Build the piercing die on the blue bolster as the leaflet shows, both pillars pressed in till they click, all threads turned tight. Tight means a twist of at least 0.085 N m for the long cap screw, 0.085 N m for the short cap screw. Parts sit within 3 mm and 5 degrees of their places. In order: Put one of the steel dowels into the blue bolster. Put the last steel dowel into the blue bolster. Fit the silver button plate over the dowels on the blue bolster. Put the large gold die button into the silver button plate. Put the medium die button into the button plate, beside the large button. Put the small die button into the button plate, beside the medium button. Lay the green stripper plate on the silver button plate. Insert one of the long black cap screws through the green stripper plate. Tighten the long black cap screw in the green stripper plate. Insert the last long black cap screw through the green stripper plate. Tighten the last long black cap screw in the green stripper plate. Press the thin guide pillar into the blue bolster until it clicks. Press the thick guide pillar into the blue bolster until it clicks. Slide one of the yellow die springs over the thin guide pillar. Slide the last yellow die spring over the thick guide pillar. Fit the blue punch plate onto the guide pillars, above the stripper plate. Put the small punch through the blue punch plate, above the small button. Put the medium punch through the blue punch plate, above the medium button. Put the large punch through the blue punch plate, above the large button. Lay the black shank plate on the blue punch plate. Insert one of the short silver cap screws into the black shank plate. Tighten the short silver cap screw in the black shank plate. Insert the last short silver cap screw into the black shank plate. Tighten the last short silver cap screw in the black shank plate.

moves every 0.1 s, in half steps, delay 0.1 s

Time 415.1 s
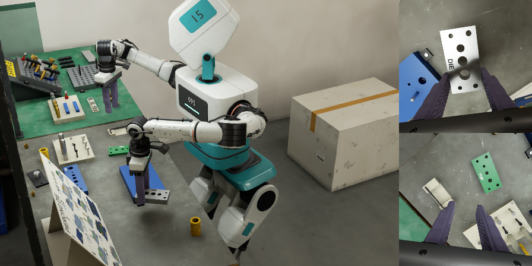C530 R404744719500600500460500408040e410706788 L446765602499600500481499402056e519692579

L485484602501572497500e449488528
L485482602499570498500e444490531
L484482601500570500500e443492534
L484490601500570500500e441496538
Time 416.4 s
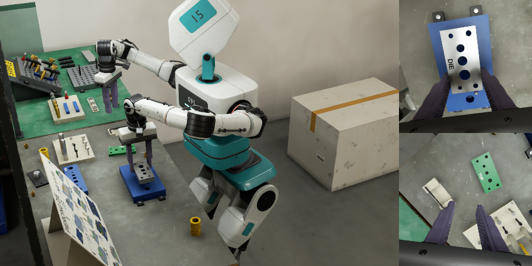C530 R404744719500600500460500408040e410706788 L440766643500600501407500463056e496691592

L489490529493500497500
L486488536492500496500
L489490529493500497500
L495492518
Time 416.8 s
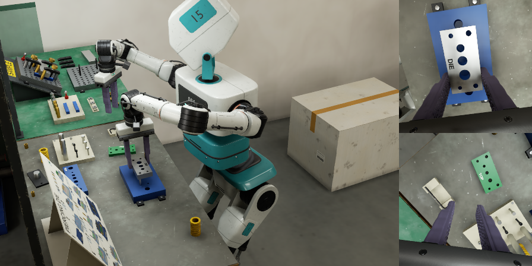C530 R404744719500600500460500408040e410706788 L437765648502600497407501463056e490690598

hold
hold
L500496500497500499500
L500496500
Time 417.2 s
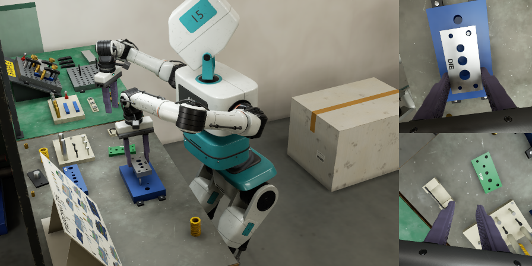C530 R404744719500600500460500408040e410706788 L437765650502600497407500463056e489690600

hold
L502500499e501496502
L502504499e501498502
L500506500e498500501
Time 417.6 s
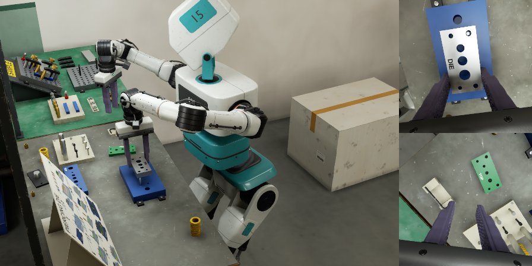C530 R404744719500600500460500408040e410706788 L437766650502600496407500463056e489689600

L500506500e497500502
L500506500e497502502
L502506499e498502501
Le499498503
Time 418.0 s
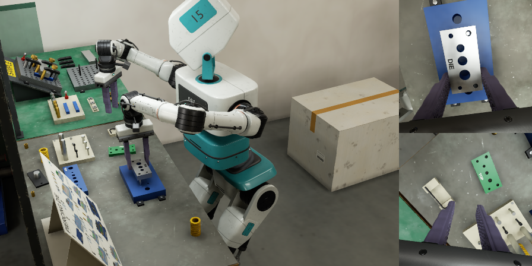C530 R404744719500600500460500408040e410706788 L437768650502600496407500463056e488690600

hold
hold
hold
L500512500
L500526500
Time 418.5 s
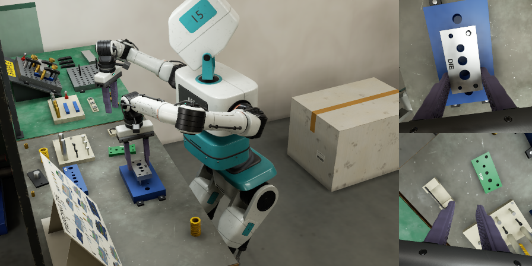C530 R404744719500600500460500408040e410706788 L437769650502600496407500463056e488691600

L501528502
L500518500
L501506502
hold
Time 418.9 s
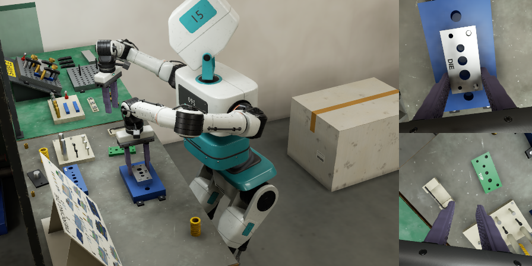C530 R404744719500600500460500408040e410706788 L437775650502600496407500463056e487694599

L502498499
hold
L502502499499500498510
hold
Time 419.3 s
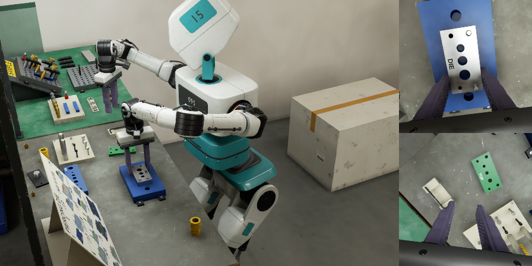C530 R404744719500600500460500408040e410706788 L437775650502600496407500463056e487694599

hold
hold
hold
hold
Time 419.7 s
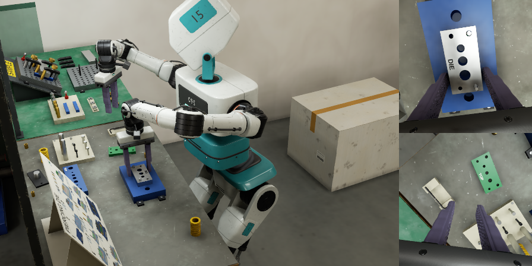C530 R404744719500600500460500408040e410706788 L437775650502600496407500463066e487694599

hold
hold
L500480500e505484504
L501460504500498500476
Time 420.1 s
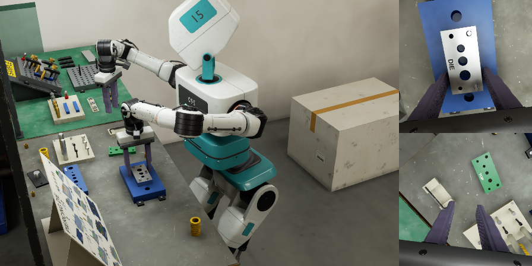C530 R404744719500600500460500408040e410706788 L437775650502600496407501463066e487694599

L500450524501486502500
L504454548501472502500
L506470573501458502500
L507490592501448502500e474472558
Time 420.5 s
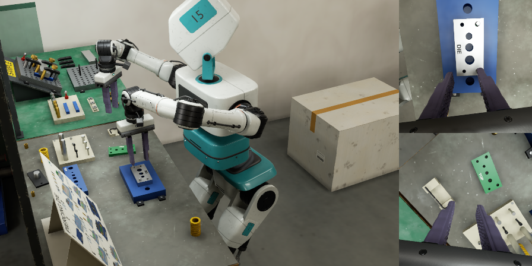C530 R404744719500600500460500408040e410706788 L437765657502600497414500450042e487688603

L507500599504442502500e473472567
L506504598504442502500e474478568
L505516593502444503500e474488568
L506530583502450503500e476496565
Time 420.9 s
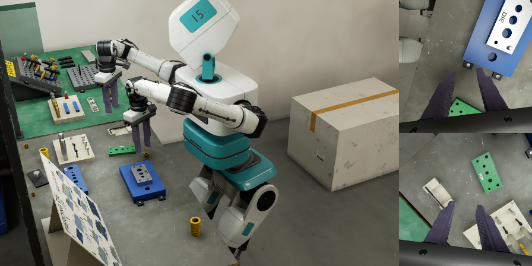C530 R404744719500600500460500408040e410706788 L439765678501600498442499418042e481683617

L504538555501468502500e483504543
L502536525501486502500e487510521
L500524507503494501500e493508504
hold
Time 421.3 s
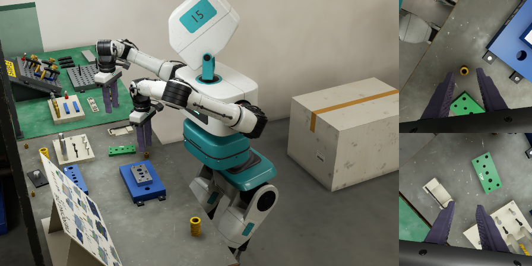C530 R404744719500600500460500408040e410706788 L439773688500600499460499408042e477683628

hold
hold
L501512502
L504526502
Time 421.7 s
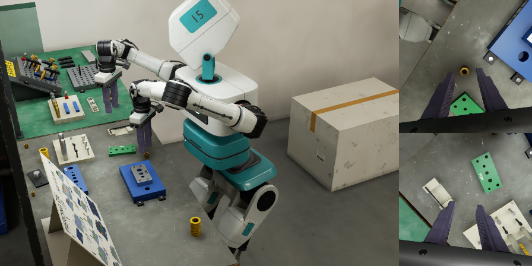C530 R404744719500600500460500408040e410706788 L439773688500600500461500408042e477683628

L504532502
L500528500
L500516500
hold
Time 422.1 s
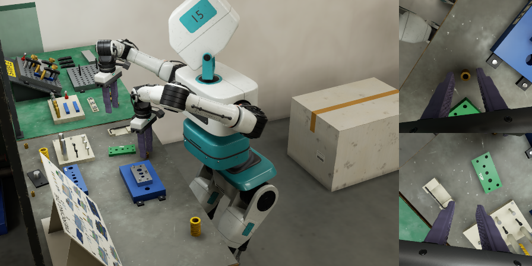C530 R404744719500600500460500408040e410706788 L440780689500600500461500408042e475686628

hold
L500500500500500500460
L500500500500500500460
L500500500500500500460
L500500500500500500464
